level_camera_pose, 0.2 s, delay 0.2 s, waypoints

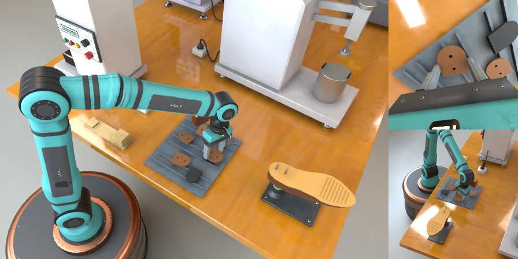R 83 972 706, -10 98 -15, -80 -17 -58, 65. Base. Camera 1001, 1 76 65, 100 -1 0
R521743427490598485420483442065 B500500500

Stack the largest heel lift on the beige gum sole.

R524729424488599488411484458055 B501500500
